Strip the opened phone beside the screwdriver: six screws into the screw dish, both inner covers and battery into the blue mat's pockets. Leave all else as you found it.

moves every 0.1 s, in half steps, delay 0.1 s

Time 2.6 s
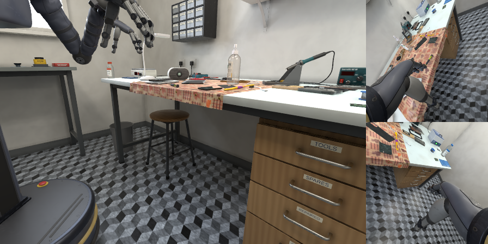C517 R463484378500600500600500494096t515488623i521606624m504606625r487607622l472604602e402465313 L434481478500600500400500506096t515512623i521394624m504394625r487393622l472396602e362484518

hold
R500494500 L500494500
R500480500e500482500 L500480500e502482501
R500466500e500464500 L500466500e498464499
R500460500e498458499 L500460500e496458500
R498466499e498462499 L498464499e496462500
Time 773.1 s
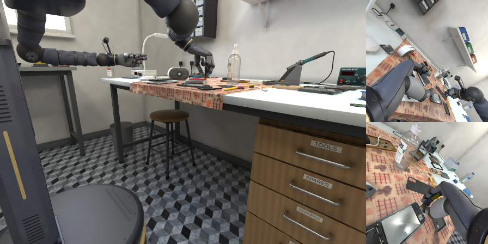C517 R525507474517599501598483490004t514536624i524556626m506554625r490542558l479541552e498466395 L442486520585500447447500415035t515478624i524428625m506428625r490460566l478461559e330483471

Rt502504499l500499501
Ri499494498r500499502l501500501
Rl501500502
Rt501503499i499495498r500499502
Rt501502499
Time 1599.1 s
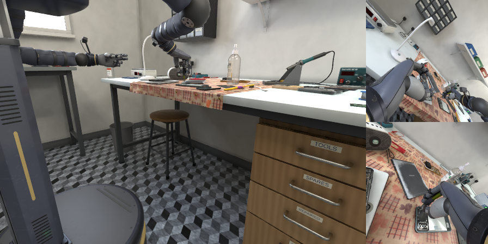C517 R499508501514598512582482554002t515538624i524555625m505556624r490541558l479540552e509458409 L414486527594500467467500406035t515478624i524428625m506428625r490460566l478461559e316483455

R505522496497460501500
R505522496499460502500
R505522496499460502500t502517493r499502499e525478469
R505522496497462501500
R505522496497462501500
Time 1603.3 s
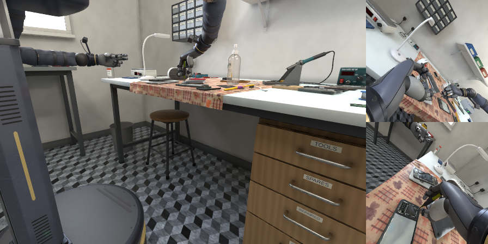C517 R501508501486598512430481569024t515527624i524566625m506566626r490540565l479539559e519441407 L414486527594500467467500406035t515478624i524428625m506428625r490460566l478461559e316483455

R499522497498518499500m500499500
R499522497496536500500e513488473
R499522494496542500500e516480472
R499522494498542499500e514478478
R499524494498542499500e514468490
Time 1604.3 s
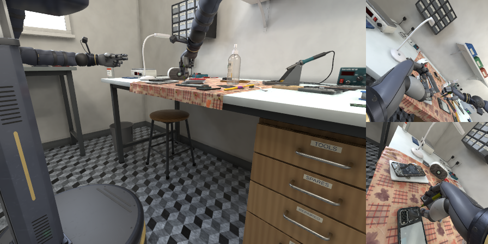C517 R500508501494598518475481595024t515527624i524566625m506565625r490540566l479539559e525425403 L414486527594500467467500406035t515478624i524428625m506428625r490460566l478461559e316483455

R499522494497520501500e497544479
R502522494498520499500
R503522495498520499500
R500522496497520501500
R500524496494530501500
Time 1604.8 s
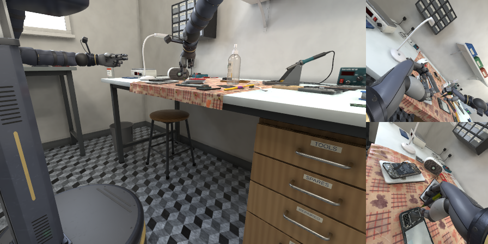C517 R500508500497598519493481598024t515527624i524566625m506565625r490540566l479539559e525434398 L414486527594500467467500406035t515478624i524428625m506428625r490460566l478461559e316483456

R499524497496554500500
R499524497497576501500
R499522497499584502500e455576521
R500522500497584501500e453562543
R499522502497584501500e445556560
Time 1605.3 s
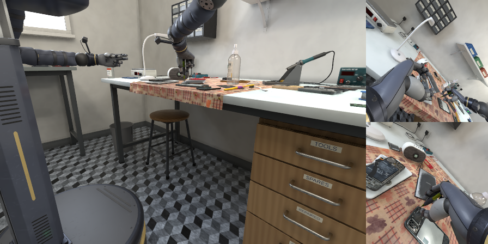C517 R499508500505598518544482588023t515527624i524566625m506565625r490540566l479539559e518451397 L414486527594500467467500406035t515478624i524428625m506428625r490460566l478461559e316483455

R497522501497584501500e440550568
R497522501497584501500e432542575
R497522501496578500500e432532573
R500522500496564500500e440522559
R501522498497544501500e457514541
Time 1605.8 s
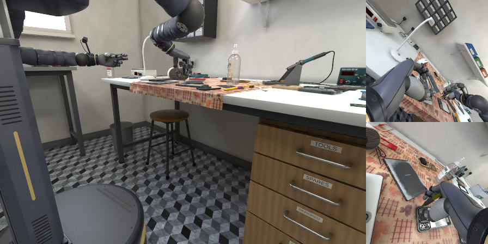C517 R499508501516598509593482533023t515527624i524566625m506565625r490540566l479539559e502462415 L414486527594500467467500406035t515478624i524428625m506428625r490460566l478461559e316483455

R499522497497522501500
hold
hold
hold
hold
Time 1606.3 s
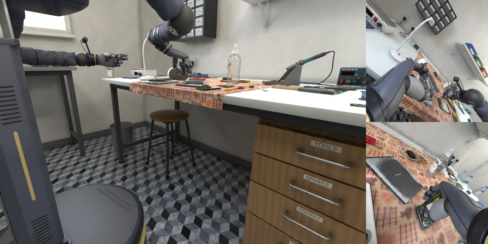C517 R499508501518598506597481513023t515527624i524566625m506565625r490540566l479539559e497463420 L414486527594500467467500406035t515478624i524428625m506428625r490460566l478461559e316483455

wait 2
Rt500505500i500496500m500495500
hold
Ri500496500m500495500
Rt500504500i500496500m500495500
Rt500504500i500496500m500495500
Rt500504500i500495500
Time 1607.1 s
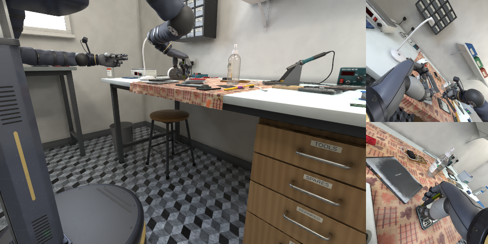C517 R499508501518598506597481513013t515532624i524561625m506559626r490540566l479539559e497463421 L414486527594500467467500406035t515478624i524428625m506428625r490460566l478461559e316483455

Rt500504500i500495500m500500499
Rt500503499i500499499m500497498
Rt501510496i499496498m500494497r500500498l500500498
Rt502516493i498493496m499490496r500500497l501500497
R502522497498498503500t502517493i498492497
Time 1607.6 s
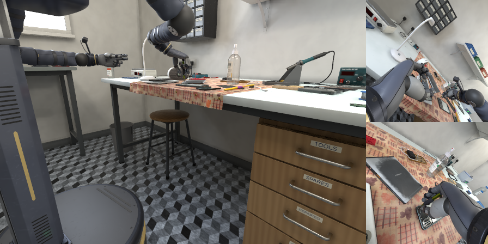C517 R499508501518598505597481513006t515537624i524558625m507557625r490540566l478539559e497463421 L414486527594500467467500406035t515478624i524428625m506428625r490460566l478461559e316483455

R502522497498492503500i498492497m499491496r500500497l501501497
R502522497497486501500r500500497
R503522495497482501500m500492496l500500498
R503522495498478503500r500500497l500500498
R503522495498474503500
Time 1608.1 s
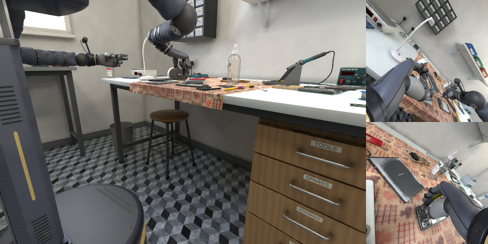C517 R499508501518598507596481522003t516538623i523558625m506554624r490540561l479540555e499463418 L414486527594500467467500406035t515478624i524428625m506428625r490460566l478461559e316483455

R500522496497470501500r500501497l500501498
R500522496497464501500
R503522495497460501500
R503522495496458502500r499501498l500501499e533484460
R503522495498458503500e534480462
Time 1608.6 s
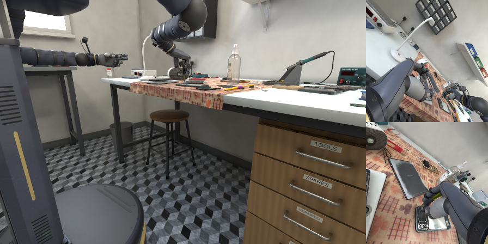C517 R499508501515598512584481550003t516538623i523558625m506554624r490541558l479541552e506461409 L414486527594500467467500406035t515478624i524428625m506428625r490460566l478461559e316483455

R503522495498458503500
R503522495496458502500r500502499l500500499
R502522497497458501500
R503522495497456501500
R503522495498456503500
